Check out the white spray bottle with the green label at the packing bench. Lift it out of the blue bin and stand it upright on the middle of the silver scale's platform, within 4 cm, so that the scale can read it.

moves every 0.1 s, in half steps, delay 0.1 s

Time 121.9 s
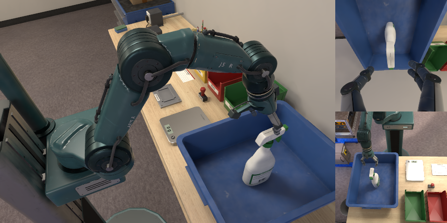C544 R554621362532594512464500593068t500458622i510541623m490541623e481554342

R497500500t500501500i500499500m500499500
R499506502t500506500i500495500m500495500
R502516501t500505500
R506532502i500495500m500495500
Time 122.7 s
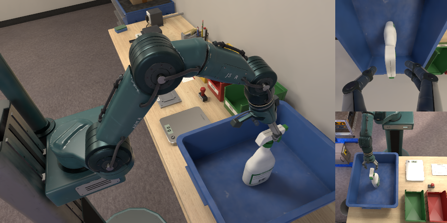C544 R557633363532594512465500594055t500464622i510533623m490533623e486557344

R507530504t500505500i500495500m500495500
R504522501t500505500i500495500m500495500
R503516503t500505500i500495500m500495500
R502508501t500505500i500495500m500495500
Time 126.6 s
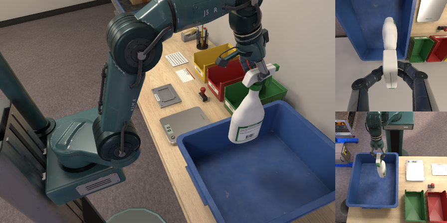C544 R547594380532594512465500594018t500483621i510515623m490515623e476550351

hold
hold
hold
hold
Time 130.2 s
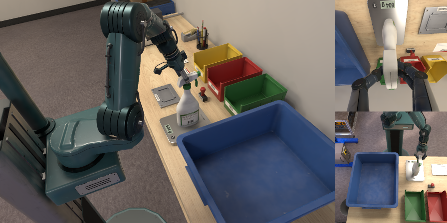C544 R501638440532594512465500594018t500483621i510515623m490515623e467554386

R500500497
R500504497t500518493i500485494m500485494
R500502497t500506498i500495498m500495498
R500500497t500499500i500501500m500501500
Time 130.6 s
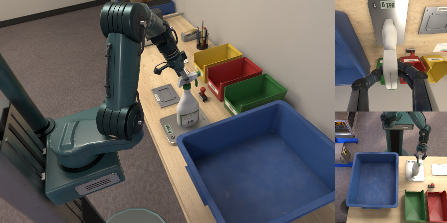C544 R501638440532594512465500594018t500482621i510515623m490515623e467554386

R501498498t500498500i500502500m500502500
R500496497t500497500i500503500m500503500
R497490495t500497500i500504500m500504500
R492480494t500487500i500513500m500513500
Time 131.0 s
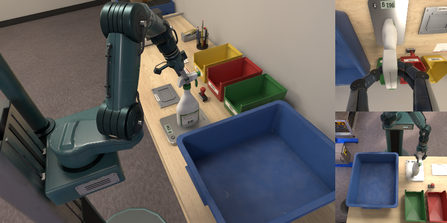C544 R501637440532594512465500594023t500479622i510517623m490517623e467554386

R485464493t500477499i500520500m500520500
R482450490t500477500i500523500m500523500
R478438489t500486500
R473428488t500495500
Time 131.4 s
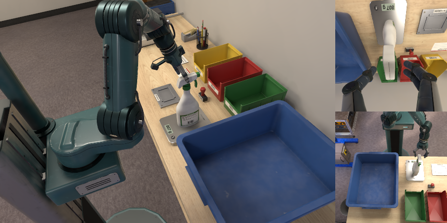C544 R499630439532594512465500594061t500460622i510535623m490535624e464552382

R473428488
R478436489
R484454492
R489472494
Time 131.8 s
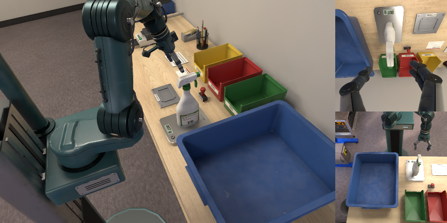C544 R494615437532594512465500594075t500455622i510544623m490544623e461548376

R495486496
hold
hold
hold
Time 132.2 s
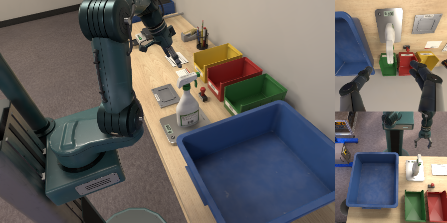C544 R492612437532594512465500594075t500455622i510544623m490544623e460548374

hold
hold
R501498496
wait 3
R498500496
hold
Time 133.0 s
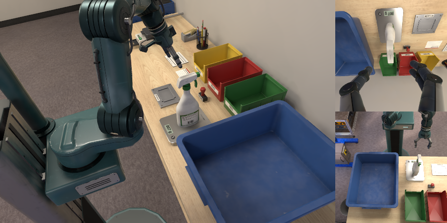C544 R493612436532594512465500594075t500455622i510544623m490544623e460548374

hold
hold
hold
hold
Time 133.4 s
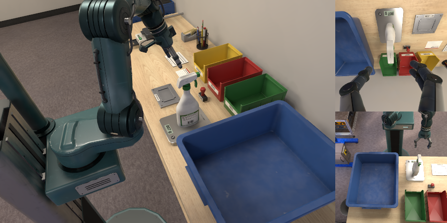C544 R493612436532594512465500594075t500455622i510544623m490544623e460548374

hold
hold
hold
hold
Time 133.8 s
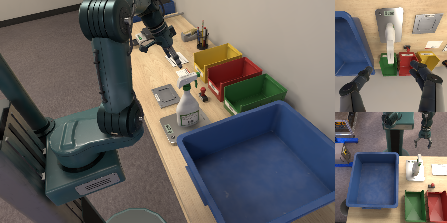C544 R493612436532594512465500594075t500455622i510544623m490544623e460548374

done
